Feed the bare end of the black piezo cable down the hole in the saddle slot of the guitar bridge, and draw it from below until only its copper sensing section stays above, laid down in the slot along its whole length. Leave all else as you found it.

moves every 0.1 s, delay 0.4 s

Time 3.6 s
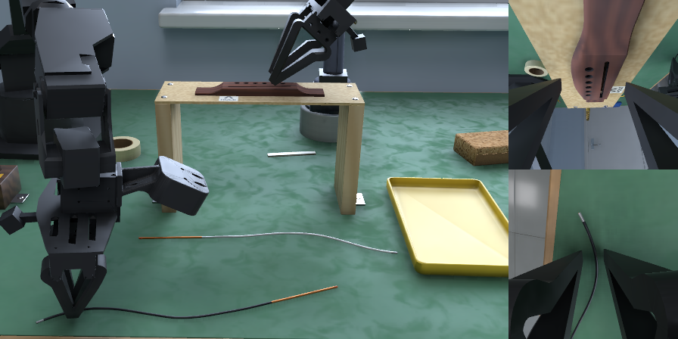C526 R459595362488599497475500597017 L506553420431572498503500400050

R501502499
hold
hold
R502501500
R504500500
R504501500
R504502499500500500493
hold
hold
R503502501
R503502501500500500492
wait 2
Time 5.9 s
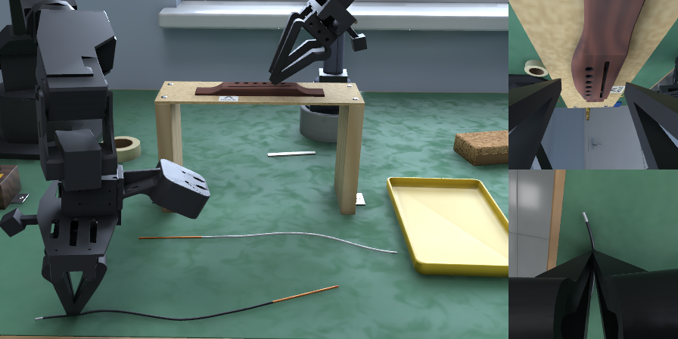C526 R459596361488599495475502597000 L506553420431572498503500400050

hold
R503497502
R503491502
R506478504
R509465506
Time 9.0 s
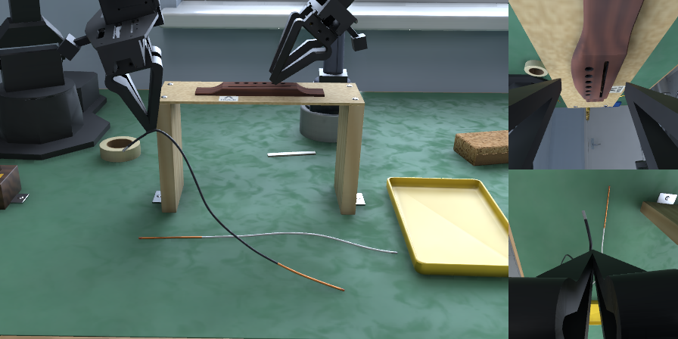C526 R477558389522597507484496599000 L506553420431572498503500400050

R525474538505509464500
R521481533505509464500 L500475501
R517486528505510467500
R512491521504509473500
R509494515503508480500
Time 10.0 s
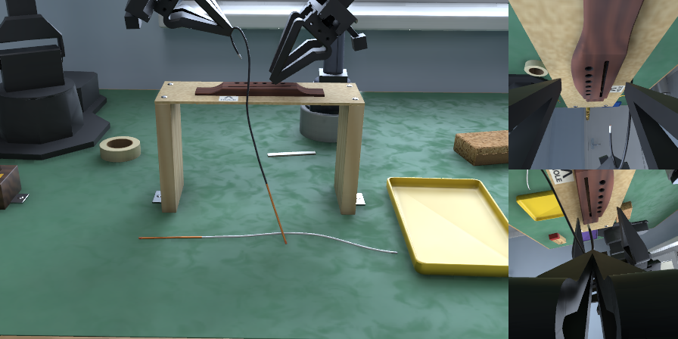C526 R495542418583555509499486599000 L506553420431572498503500400050

hold
hold
hold
R499488502497500498500 L504472501
R499485503495500498500 L509469501
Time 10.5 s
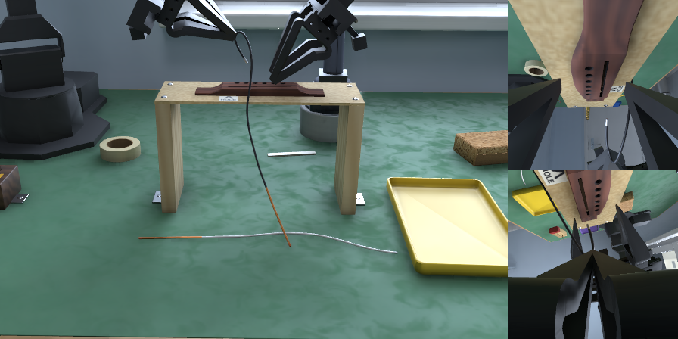C526 R495543419586551508500484599000 L506553420431572498503500400050

R499484504495500500500 L519464500500499508500
R499486503495500504500 L529462499502498510500
R501495501498500510500 L534463495504497513500
R504501498500500516500 L535466493505495515500
R505502498500500520500 L531470493505495514500
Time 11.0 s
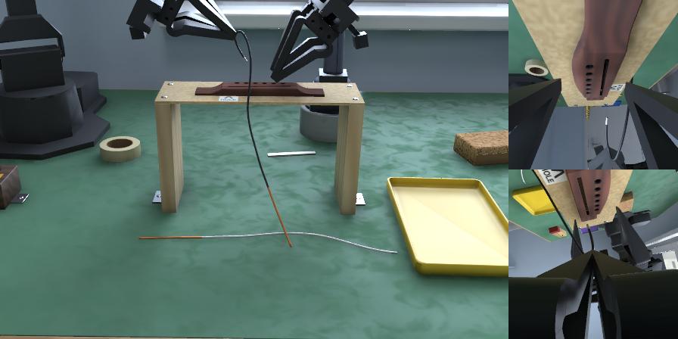C526 R495543419586551507500485599000 L507552420431572498503500400050

R505502497500500522500 L526473495504495512500
R505500498499499522500 L518476497
R504499499498499522500
R504499499498498522500
R504499499498499523500 L503480499499499505500
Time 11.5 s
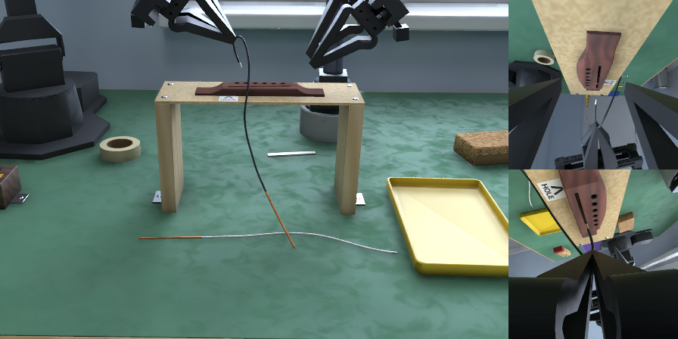C526 R495545419575566508504483599000 L518547419424565500506507400050

R503499499499499522500
R502498499499499521500
R502498499499499518500
R502497499498499514500
hold
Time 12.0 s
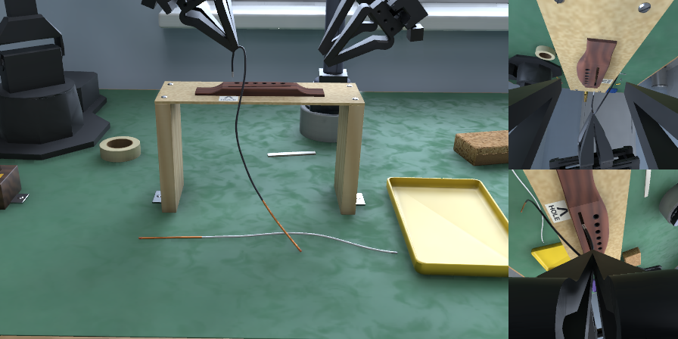C526 R496547419551586508509485598000 L521546418422562500507510401050

hold
hold
hold
R503495498501501499500
R504495497502503498500
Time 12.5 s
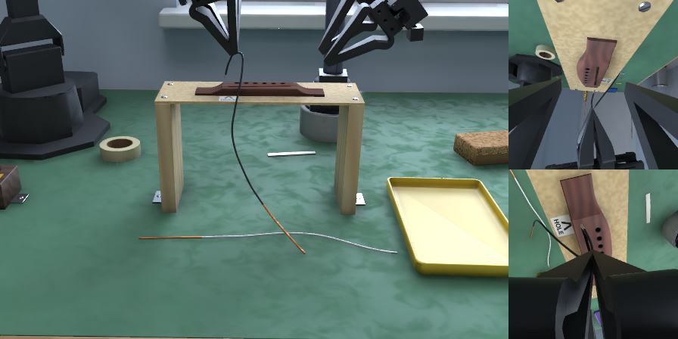C526 R495548419532595508512487599000 L521546418422562501507510401050

R504495496504506497500
R504494495505508497500
R504493494506509496500
R505493494507509496500
R505494494507509496500
R504494495507509497500
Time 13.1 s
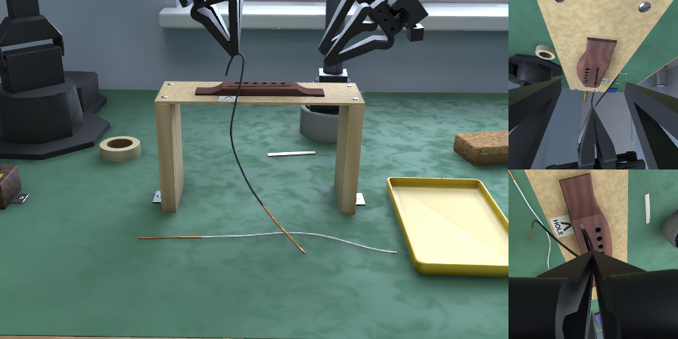C526 R496548419531594510513485598000 L521546418422562500507510401050

R503494496506508497500
R503494496504507497500
R502494497502505497500
R502494497501503498500
hold
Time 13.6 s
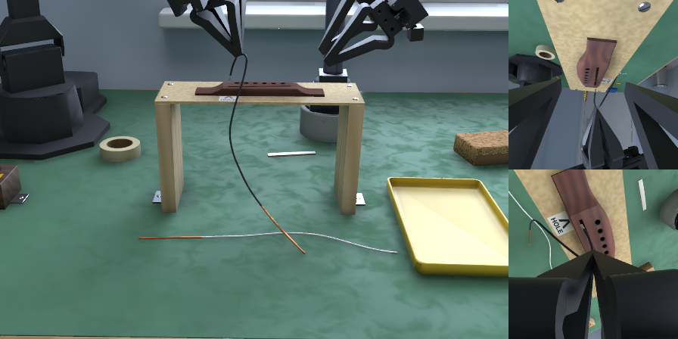C526 R497548417535592515524476594000 L521546418422562500507510401050

hold
R502494498
hold
hold
hold
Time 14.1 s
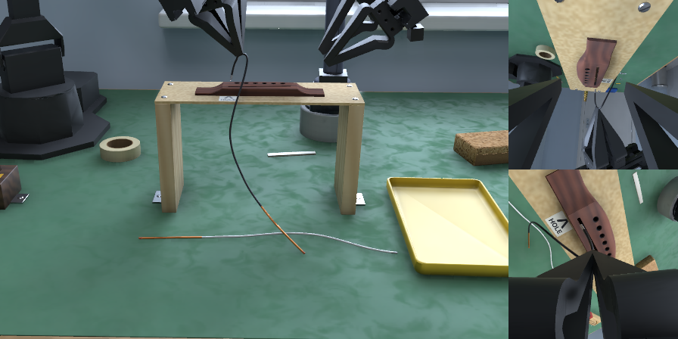C526 R497548417537591517529471591000 L521546418422562500508510401050

hold
hold
hold
hold
hold
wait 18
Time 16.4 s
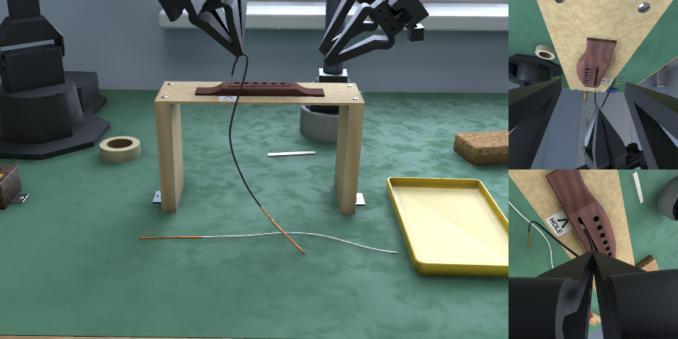C526 R497548417537591517530471591000 L521546418422562500508510401050

R502496499
R501498499500500499500
R501499500501500500500
hold
hold
R501497500
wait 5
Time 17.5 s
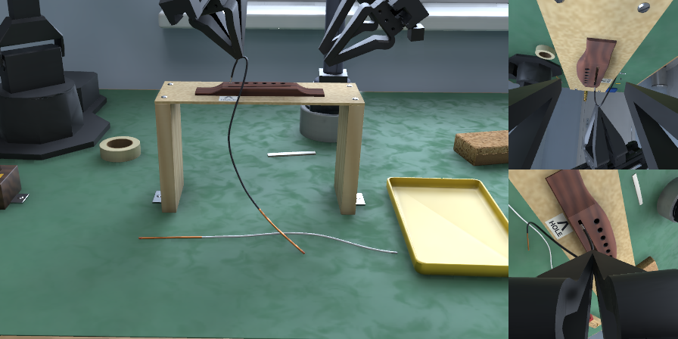C526 R497549417536591518530471591000 L521546418422562500508510401050

hold
hold
hold
hold
hold
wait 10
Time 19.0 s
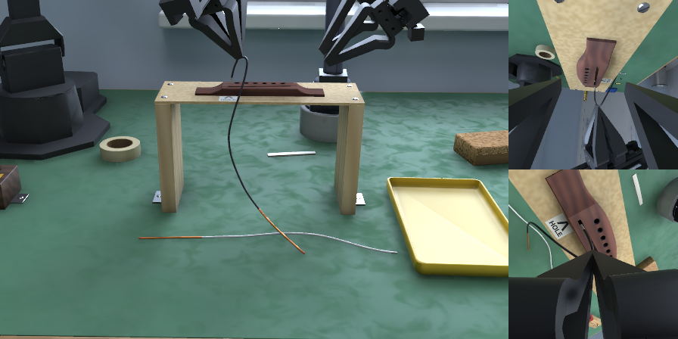C526 R497549417536591518530470591000 L521546418422562500508510401050

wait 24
R501497499500500499500
R502499499
R502500499501500500500
R501501498
R501500499
hold
hold
hold
hold
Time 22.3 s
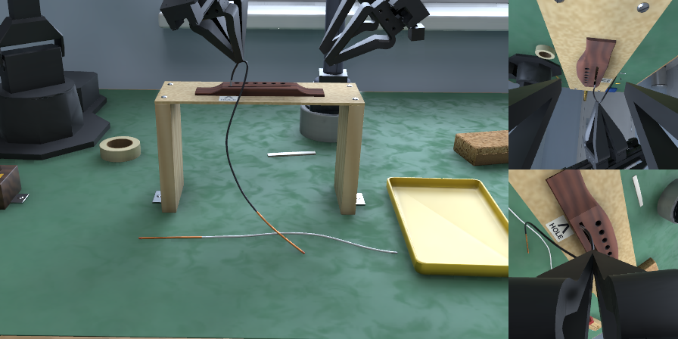C526 R497550417536592519530470590000 L522546418422562500508510401050

hold
hold
hold
hold
hold
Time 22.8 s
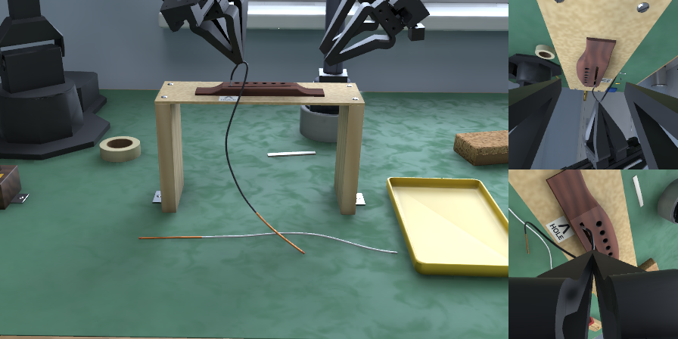C526 R497550417535592519530470590000 L522546418422562500508510401050

hold
R501495499
R502493498
R501491499
R502490498
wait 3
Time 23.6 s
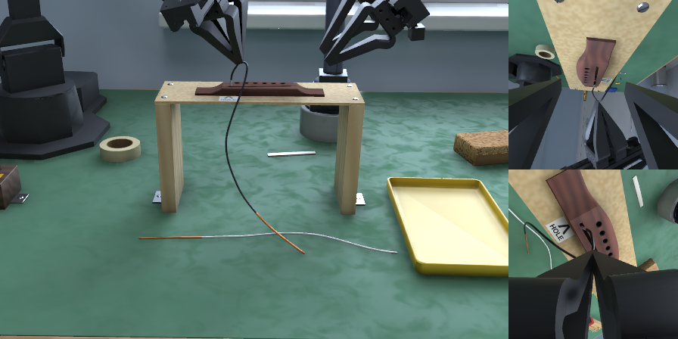C526 R497550417535592519530469590000 L522546418422562500508510401050

hold
hold
hold
hold
hold
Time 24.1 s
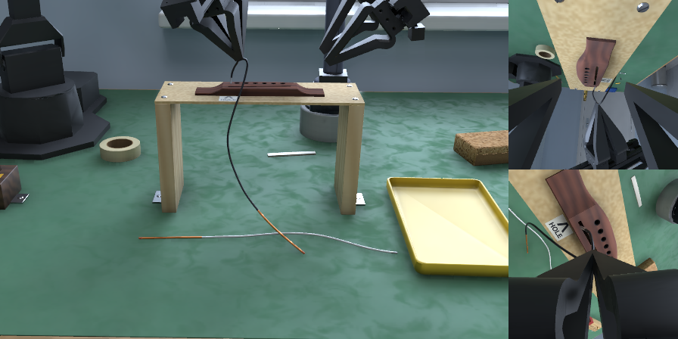C526 R497549417535592520530469590000 L522546418422562500508510401050

hold
hold
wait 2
R500486500497500497500 L500485500498500504496
R498480500496500496500 L498488501499500503500
R498476500495500496500 L494489500499500504500
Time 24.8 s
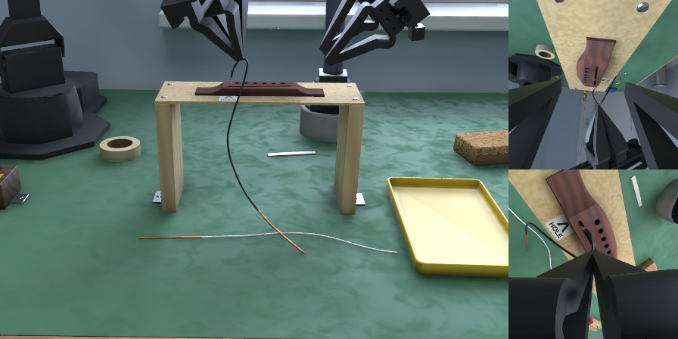C526 R497549417535592519530469590000 L522546418422562500508510401050

R498472500 L489490499499499505489
R499470501495500495500 L482490497498499508500
R500470502496500494500 L475491496498498511488
R499473502497500492500 L470491496498498513500
R499476503498500490500 L467491496498498513491
R498477502498500488500 L466492497498498513500
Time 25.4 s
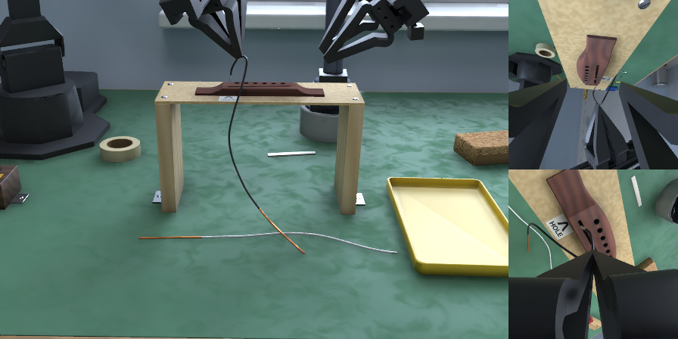C526 R497548417535592519530470591000 L521545418421561500507510401037

R498479502498500487500 L466492497499498512500
R498479502498501486500 L466492498499498510500
R498480502498501486500 L467492498500498509500
R498481502497501487500 L472492499500498507500
R498483502497501490500 L478492498
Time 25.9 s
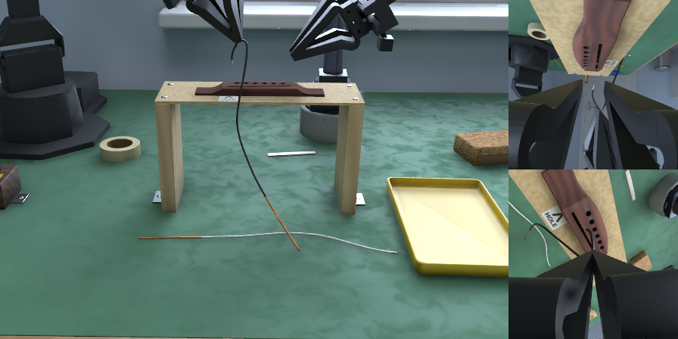C526 R497544418541589519527468591000 L511545417414551498507508401017

L486491498500499504500
R498486502498500495500 L491491499
hold
hold
hold
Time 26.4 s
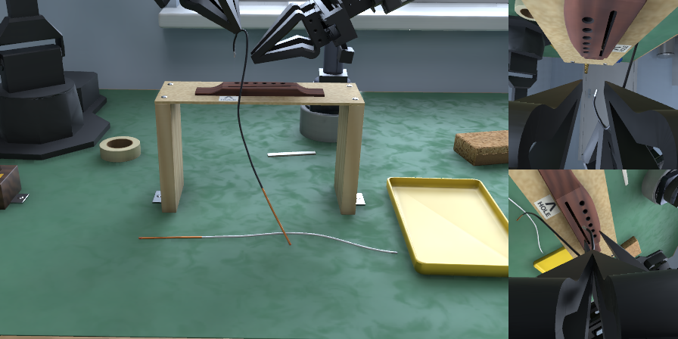C526 R496541418553583519523465591000 L501546416410543496508508401017

hold
hold
L495490500499500502500
L494490500
L492489499
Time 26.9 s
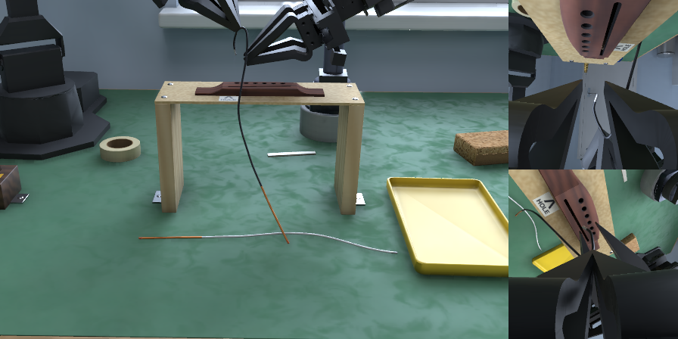C526 R496541418554582519522464591000 L499547416410542496509509401017

L491488498499501502500
L491487497
L492487498
L494487498
hold
L497489498
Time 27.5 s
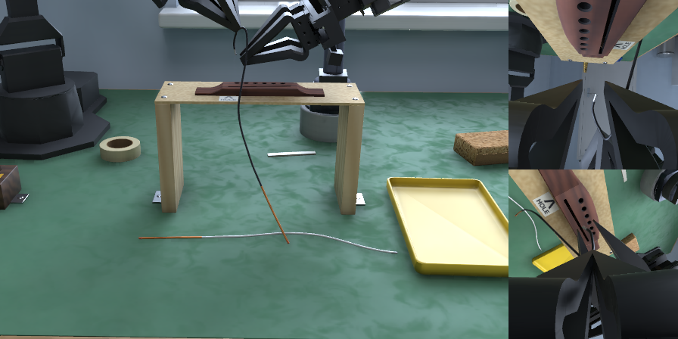C526 R496541418554582519522464591000 L498546416410542496509509401017

hold
hold
hold
hold
hold
